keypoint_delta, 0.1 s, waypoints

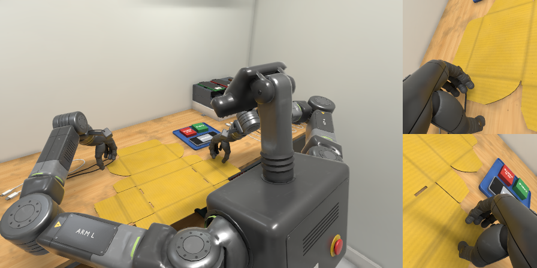R 88 535 802, 2 100 -2, -69 2 72, 37, tips 16 28 123, 21 76 125, 4 84 125, -13 86 122, -26 84 111. L -328 511 730, 1 100 -1, -23 0 -97, 48, tips 15 -15 125, 21 -78 125, 4 -78 125, -12 -79 122, -27 -80 109. Base. Camera 1384, 1 47 88, 100 -3 0

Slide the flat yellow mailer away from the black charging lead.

R489496513509498485499503503t499489501i500502500m500496501r500495500l499496499 L517497458521497506486501476t500492499i500505499m500504499r500502500l500501500 B500500500
